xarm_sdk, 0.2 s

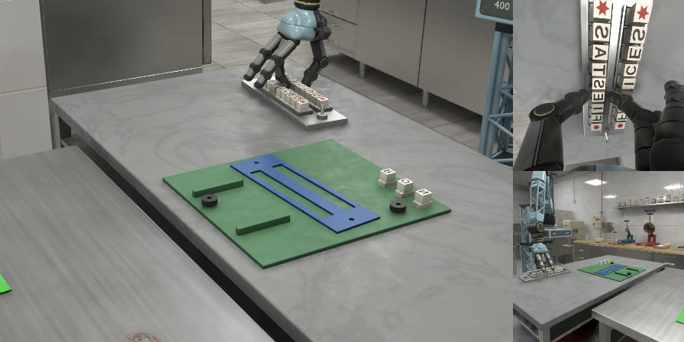R 377 -457 50, 11 -3 -99, 92 -38 11, 29, tips 0 -28 176, 30 114 165, 0 25 178, -30 113 166. Camera 1883 733 702, -68 -60 -42, -66 75 2
arm.set_servo_cartesian([377.4, -457.4, 50.0, 173.6, -0.6, 67.8])
arm.set_gripper_position(163)
arm.move_thumb(0.0, -27.9, 175.9)
arm.move_index(30.3, 114.4, 165.1)
arm.move_middle(0.0, 24.7, 178.0)
arm.move_ring(-30.3, 113.0, 166.4)

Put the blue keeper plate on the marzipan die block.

arm.set_servo_cartesian([377.5, -457.6, 51.9, 173.6, -0.6, 67.8])
arm.set_gripper_position(165)
arm.move_thumb(0.0, -27.6, 175.9)
arm.move_index(30.3, 115.7, 164.1)
arm.move_middle(0.0, 25.0, 178.1)
arm.move_ring(-30.3, 115.4, 164.5)
